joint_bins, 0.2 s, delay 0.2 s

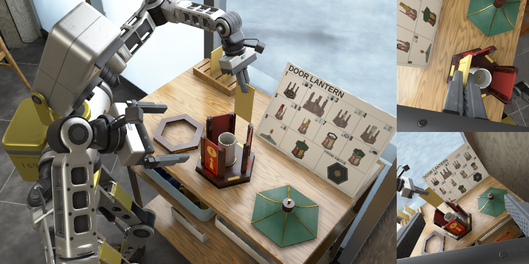R joints 114 61 -39 125 -76 91 58, 322 -167 547, 73 49 -48, 43 -87 -24, 110. L joints 118 56 -102 97 -73 77 -1, 501 236 317, 29 -26 -92, -66 -75 0, 3. Torso joints 416. Base. Camera 410 -696 1133, -4 67 -74, 100 5 -1

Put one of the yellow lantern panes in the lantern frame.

128 128 128 128 128 128 128 255 123 129 126 132 123 123 130 0 128 128 128 128
